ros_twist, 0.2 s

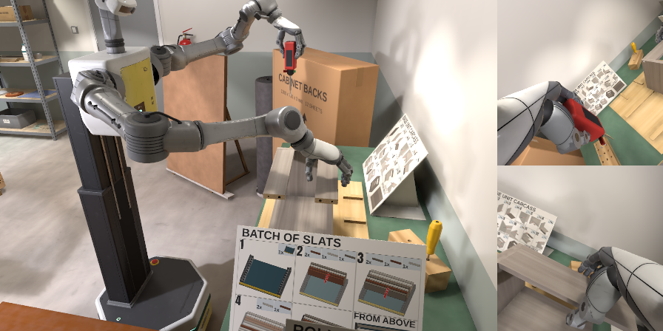R 819 -253 1005, 5 25 -97, 100 -1 5, 79, tips 11 3 134, 24 99 136, 7 99 136, -11 100 132. L 651 293 1257, 5 5 -100, -98 17 -4, 35, tips 15 -26 133, 28 -77 136, 8 -78 136, -11 -67 131. Base. Camera 798 -1183 1509, -20 87 -45, 98 21 -3

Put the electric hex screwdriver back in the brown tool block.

right_twist: {linear: {x: -0.002, y: -0.004, z: 0.012}, angular: {x: 0.00, y: 0.00, z: 0.00}}
right_gripper: {position: 0.079}
right_thumb: {thumb_x: 0.000, thumb_y: 0.000, thumb_z: 0.000}
right_index: {index_x: 0.000, index_y: 0.000, index_z: 0.000}
right_middle: {middle_x: 0.000, middle_y: 0.000, middle_z: 0.000}
right_ring: {ring_x: 0.000, ring_y: 0.000, ring_z: 0.000}
left_twist: {linear: {x: 0.000, y: 0.000, z: 0.000}, angular: {x: 0.00, y: 0.00, z: 0.00}}
left_gripper: {position: 0.020}
left_thumb: {thumb_x: 0.000, thumb_y: 0.000, thumb_z: 0.000}
left_index: {index_x: 0.000, index_y: 0.000, index_z: 0.000}
left_middle: {middle_x: 0.000, middle_y: 0.000, middle_z: 0.000}
left_ring: {ring_x: 0.000, ring_y: 0.016, ring_z: -0.006}
cmd_vel: {linear: {x: 0.000, y: 0.000}, angular: {z: 0.00}}
